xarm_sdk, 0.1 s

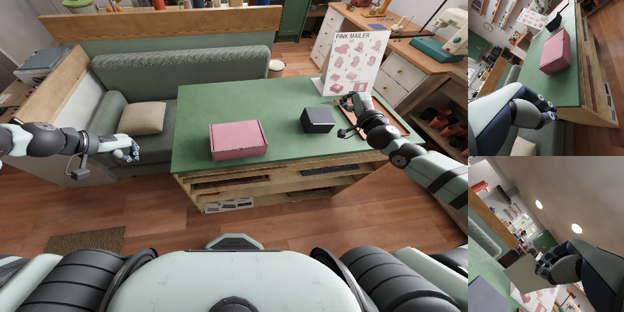R 601 -406 1062, 78 1 -63, 63 1 78, 0, tips 13 36 104, 19 45 105, 5 44 102, -9 34 55. L 385 319 1018, 0 0 -100, -77 64 0, 0, tips 12 -35 104, 18 -42 106, 3 -41 105, -10 -42 102. Base. Head 0 57. Camera 122 0 1441, 54 0 -84, 0 -100 0
right.set_servo_cartesian([600.8, -406.5, 1061.5, 129.2, -0.2, 90.7])
right.set_gripper_position(0)
right.move_thumb(13.4, 36.4, 103.6)
right.move_index(19.0, 45.4, 104.6)
right.move_middle(4.6, 44.0, 102.5)
right.move_ring(-8.6, 34.0, 55.3)
left.set_servo_cartesian([385.2, 318.6, 1018.5, 179.9, -0.2, -130.0])
left.set_gripper_position(0)
left.move_thumb(12.4, -34.8, 104.1)
left.move_index(18.1, -42.4, 105.6)
left.move_middle(3.4, -40.8, 105.0)
left.move_ring(-10.5, -41.9, 102.0)
base.move(0.0, 0.0, 0.0)
head.move(-0.1, 57.3)

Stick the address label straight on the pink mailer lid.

right.set_servo_cartesian([600.7, -406.5, 1061.4, 130.1, -0.1, 90.5])
right.move_thumb(13.5, 49.1, 97.9)
right.move_index(17.9, 38.8, 102.1)
right.move_middle(4.4, 38.0, 99.2)
right.move_ring(-7.7, 34.0, 55.4)
left.set_servo_cartesian([385.6, 318.4, 1018.4, 179.9, -0.1, -130.0])
left.move_thumb(13.0, -38.3, 102.8)
left.move_index(17.1, -39.4, 104.4)
left.move_middle(3.6, -39.2, 103.8)
left.move_ring(-10.5, -42.4, 102.1)
